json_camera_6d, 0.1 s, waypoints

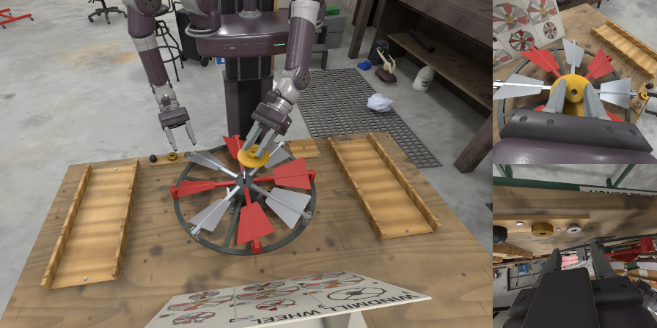R -214 -68 924, 38 92 -7, 88 -34 33, 56. L 19 -39 733, -51 86 4, -74 -47 48, 35. Base. Camera 672, -2 -70 -71
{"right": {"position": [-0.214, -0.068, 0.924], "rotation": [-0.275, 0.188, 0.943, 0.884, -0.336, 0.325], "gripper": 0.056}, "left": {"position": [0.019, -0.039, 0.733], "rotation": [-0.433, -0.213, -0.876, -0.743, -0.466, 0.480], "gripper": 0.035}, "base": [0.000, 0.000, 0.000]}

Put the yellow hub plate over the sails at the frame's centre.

{"right": {"position": [-0.214, -0.068, 0.924], "rotation": [-0.278, 0.192, 0.941, 0.881, -0.340, 0.330], "gripper": 0.056}, "left": {"position": [-0.005, -0.017, 0.718], "rotation": [-0.428, -0.215, -0.878, -0.744, -0.467, 0.478], "gripper": 0.025}, "base": [0.000, 0.000, 0.000]}
